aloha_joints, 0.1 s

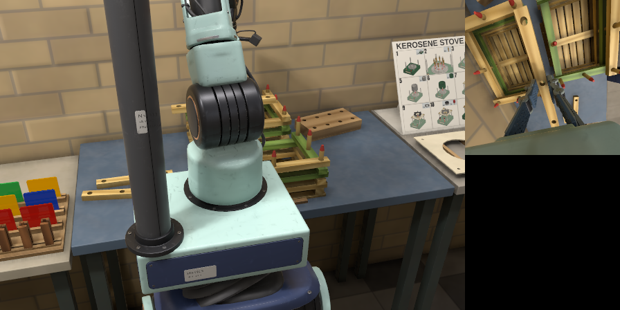R joints -7 29 -24 105 17 47 64, 507 -97 206, 4 1 -100, -100 0 -4, 24. Torso joints 399. Base. Camera -652 138 726, 84 -19 -51, -22 -98 -1
[-0.119, 0.512, -0.417, 1.838, 0.301, 0.814, 1.116, 0.17, 0.399, 0.000, 0.000, 0.000]

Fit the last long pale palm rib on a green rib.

[-0.032, 0.490, -0.430, 1.899, 0.297, 0.783, 1.009, 0.00, 0.399, 0.000, 0.000, 0.000]
